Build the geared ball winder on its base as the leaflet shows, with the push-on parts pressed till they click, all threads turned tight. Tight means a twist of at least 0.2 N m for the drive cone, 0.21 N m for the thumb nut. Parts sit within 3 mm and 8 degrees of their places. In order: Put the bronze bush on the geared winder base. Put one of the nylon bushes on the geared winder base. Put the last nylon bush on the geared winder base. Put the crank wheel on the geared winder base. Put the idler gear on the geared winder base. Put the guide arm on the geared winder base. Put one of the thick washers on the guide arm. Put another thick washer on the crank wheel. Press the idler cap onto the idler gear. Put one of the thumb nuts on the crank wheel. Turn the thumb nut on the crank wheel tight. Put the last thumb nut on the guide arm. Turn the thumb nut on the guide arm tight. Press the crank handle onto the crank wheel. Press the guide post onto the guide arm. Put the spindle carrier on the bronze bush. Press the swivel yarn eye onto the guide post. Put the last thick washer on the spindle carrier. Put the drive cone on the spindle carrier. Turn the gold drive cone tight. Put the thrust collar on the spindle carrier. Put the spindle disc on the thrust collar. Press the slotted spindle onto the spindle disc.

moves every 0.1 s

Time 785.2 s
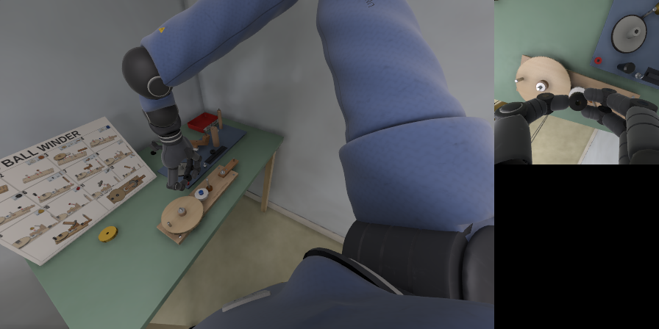C545 R447614345500600501522499598019t500478658i515520660m485518659e540481380

R494504452499475501500e476498496
R494504459499475501500e479499497
R496507469499477500500e482503499
R497510478499482500500e485506501
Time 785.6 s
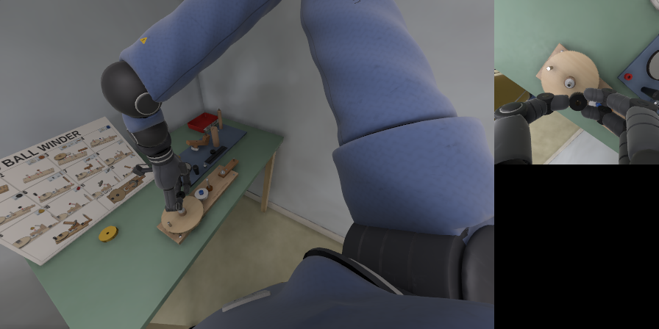C545 R446617330500600501487499599019t500478658i515520660m485518659e529479378

R498510488499490500500e492507504
R499508495
R500505498t500504499i500495498m500497499
hold
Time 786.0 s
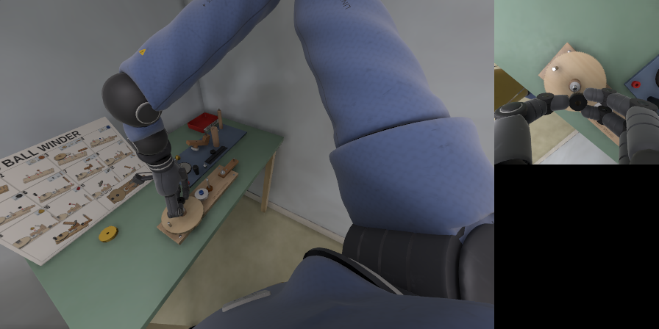C545 R445620328500600500482500598019t500478658i515520660m485518659e526481378

hold
hold
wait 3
R496502495
R493506492
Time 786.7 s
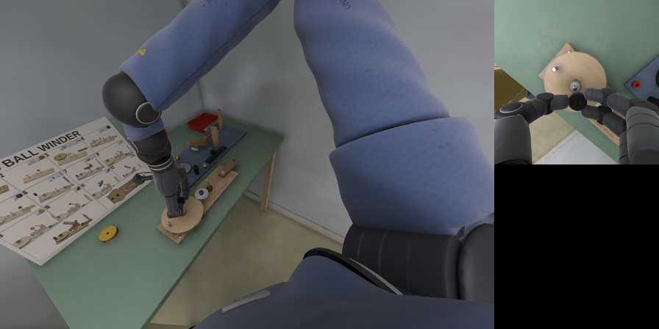C545 R445621327500600500482500598019t500477659i515520660m485518659e525482378

R494509493
R497509496
R499507498
R500505499
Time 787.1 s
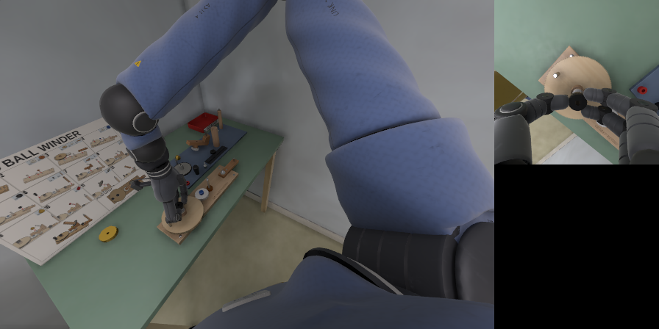C545 R443625326500600500482500598019t500477659i515520660m485518659e521485379

R500504499
R500503499
hold
R499500498
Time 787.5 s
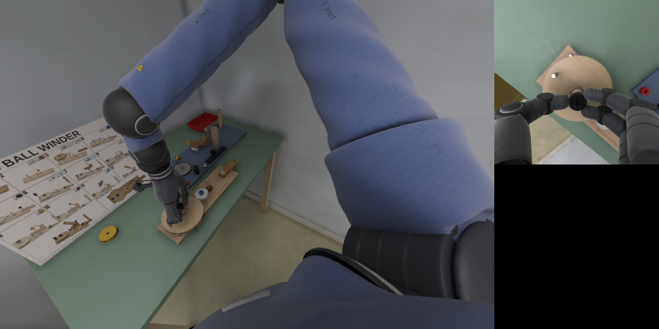C545 R443626326500600500482500598019t500477659i515520660m485518659e520486380

hold
hold
R500501499
R500503499
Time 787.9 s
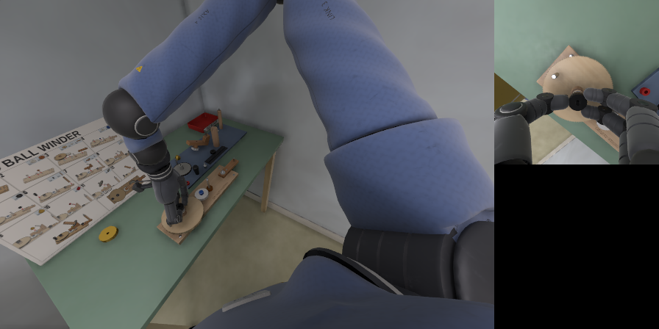C545 R443627326500600500482500598019t500477659i515520660m485518659e520486380

hold
hold
hold
R500499498
R500500497500502500500
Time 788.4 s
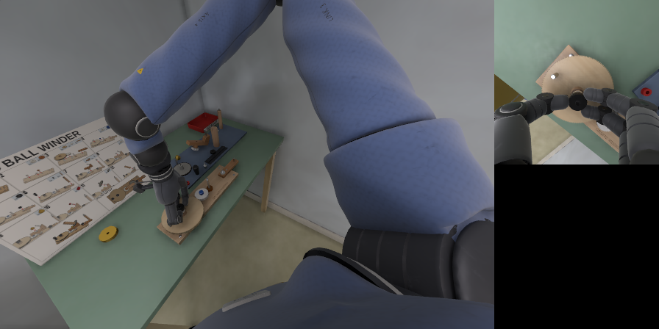C545 R443627326500600500482500598019t500477659i515520660m485518659e520487380

R499500497500505500500t500506497
R499499498500510500500i500494498m500496499e501501501
R499498498500525500500t500506497i500493497m500495498
R499499498500541500500t500507496i500492496m500494497e502505503
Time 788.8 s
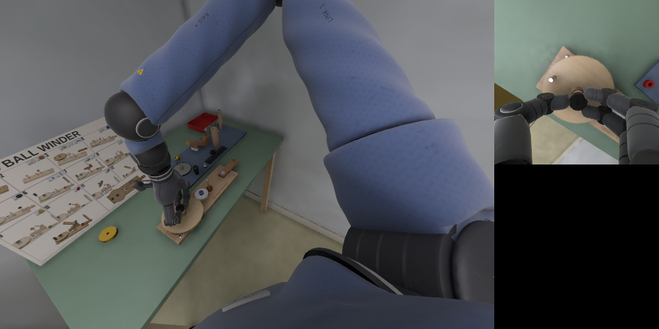C545 R443628326500600500494500600019t500478659i515520660m485519660e520487380

R498499498500548499500
R498498498500550499500i500492497
R498498499500550499500m500494498e503508505
R499498499500550500500
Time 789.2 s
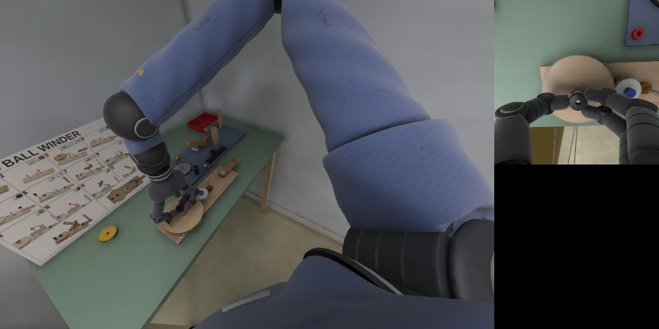C545 R443628326500600500560500580019t500478658i515520660m485519660e520490382

R499498499500550500500e503507503
R499499500500550499500
R499498500500550499500
R499498500500550499500e503507504
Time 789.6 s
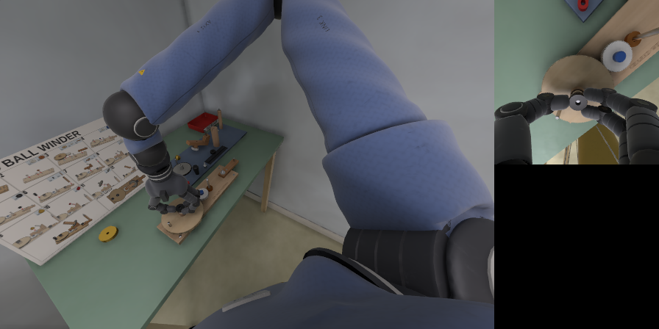C545 R443627326500600500600500510019t500478658i515520660m485518660e521493383

R500499500500550499500
R500498500501550499500e503506504
R500498500501550500500
R500499500500550500500e505506504
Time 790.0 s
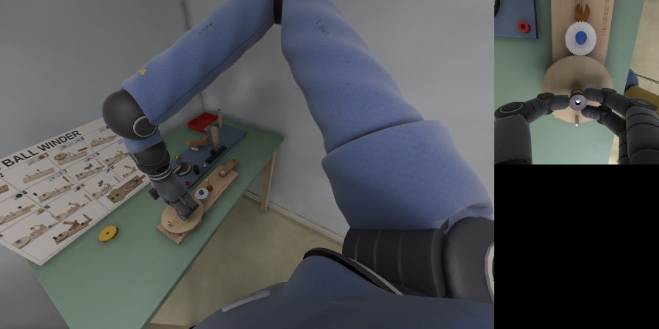C545 R443627327500600500580500440019t500478658i515520660m485518660e521496385

R501498500500549499500
R501498499500549499500
R501499499500550499500e505507505
R501498499500549500500
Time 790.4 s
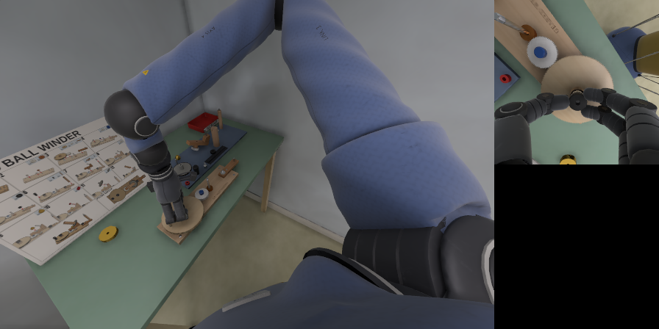C545 R443628327500600500519500402019t500478658i515520660m485518660e522498386

R502498499500548499500
R502499499500548499500e504507504
R502498498500548499500
R502498498500548500500e504505502
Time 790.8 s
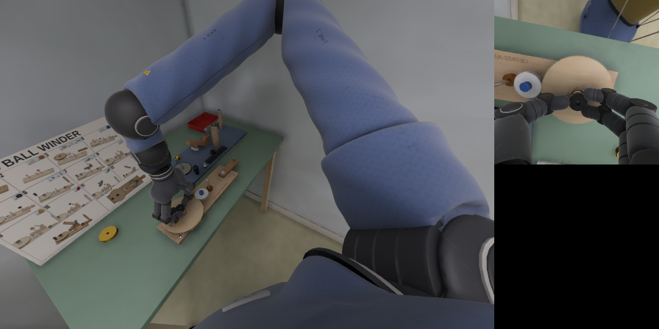C545 R443628327500600500451500413019t500478658i515520660m485519660e523500387

R501498498500548500500
R501498497500547499500
R501498497500547499500e502506503
R501498497500548499500
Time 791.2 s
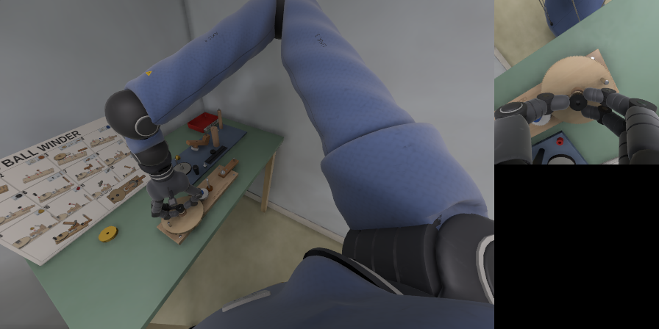C545 R444628327500600500406500465019t500478658i515520660m485519660e523503388

R501498497500548500500e503505502
R501498497500547500500
R501498497500545499500
R500498497500530499500
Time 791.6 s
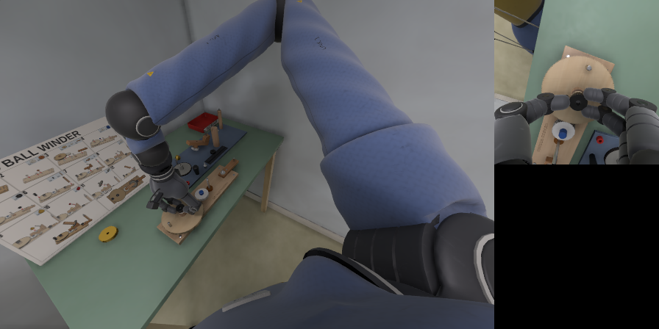C545 R444628326500600500403500526019t500478658i515520661m485519660e523505389

R500498497500512500500
hold
hold
R500499499500500500500
